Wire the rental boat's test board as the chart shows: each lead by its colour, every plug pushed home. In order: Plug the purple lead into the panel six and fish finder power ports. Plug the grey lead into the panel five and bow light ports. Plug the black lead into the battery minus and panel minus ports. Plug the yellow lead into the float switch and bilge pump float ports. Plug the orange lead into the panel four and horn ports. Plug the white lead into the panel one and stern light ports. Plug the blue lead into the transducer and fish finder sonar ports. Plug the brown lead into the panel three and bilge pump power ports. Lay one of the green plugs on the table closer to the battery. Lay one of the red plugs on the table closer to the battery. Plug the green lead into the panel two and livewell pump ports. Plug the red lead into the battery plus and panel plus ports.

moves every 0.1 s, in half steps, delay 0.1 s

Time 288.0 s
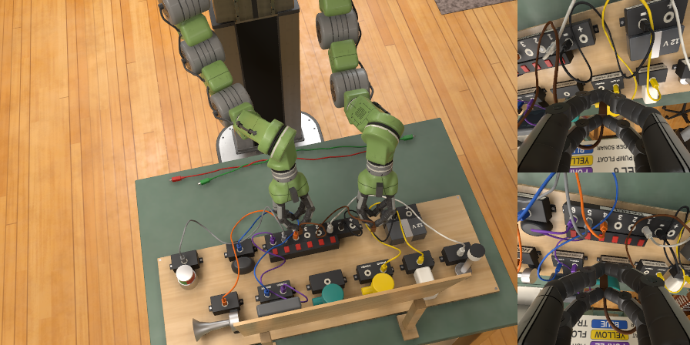C560 R498829397513592462595500532000t518497645i518506645m482508646r482492646e457813478 L545829394497592461600500493000t518502646i518494648m482492647r482507647e537812484

R523528535498536499500 L489528448494494500500
R519532530498536499500 L490534457494494500500
R516538524497534500500 L492538467493494499500
R514540517497532500500 L494540476493496499500
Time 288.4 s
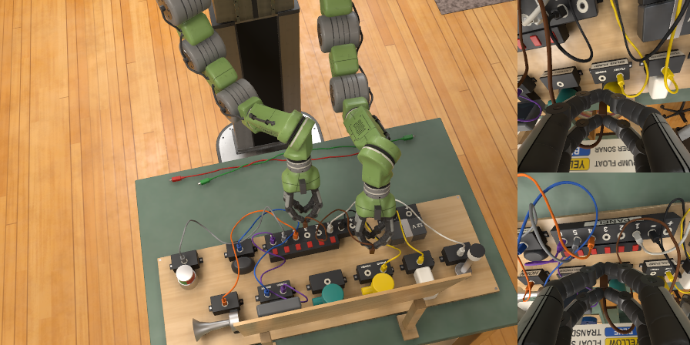C560 R502835404503591459600500507000t518497645i518506645m482508646r482492646e461817484 L543835383499591458600500497000t518502646i518494648m482492647r482507647e536810479

R511540512497530500500 L495540485494496500500
R506536508500522500500 L495538493494496500500
R503532505500512500500 L497534497
R500518503 L497518500
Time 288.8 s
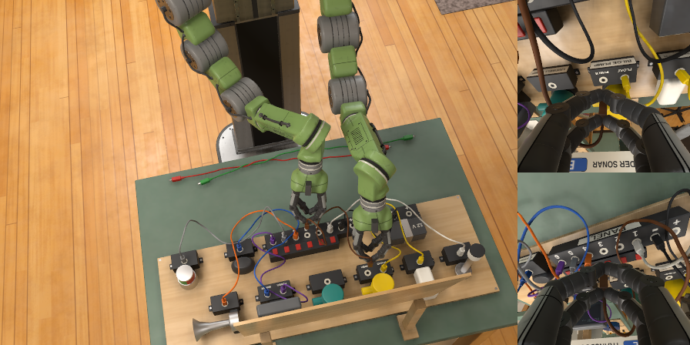C560 R505844406493590458599501485000t518497645i518506645m482508646r482492646e464820486 L543844378500589455600500500000t518502646i518494648m482492647r482507647e535812480

L499506502
hold
hold
hold
